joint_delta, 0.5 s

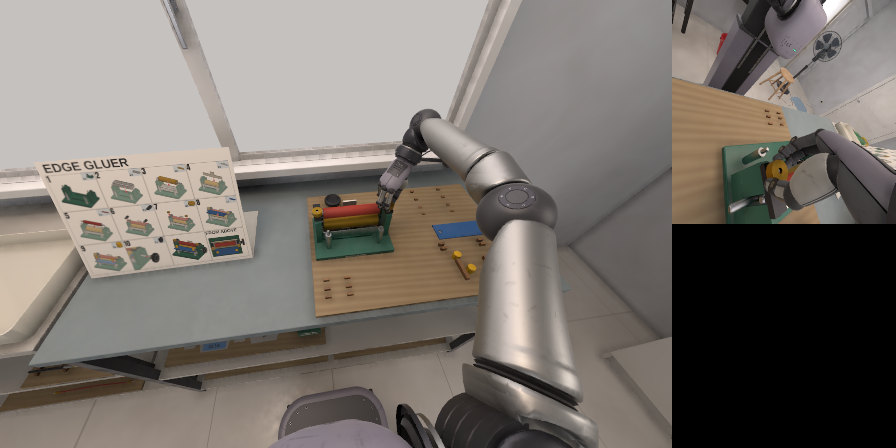R joints 109 34 56 45 -30 -104 -116, 536 -218 917, -1 0 -100, -57 82 1, 17, tips 12 25 104, 20 55 105, 5 55 104, -9 34 51. Torso joints 660. Base. Head -8 49. Camera 129 -13 1330, 65 -10 -75, -15 -99 0

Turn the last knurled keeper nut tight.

R628690444803465857950484t506529487i497483494m500484493r500501496 B500500500
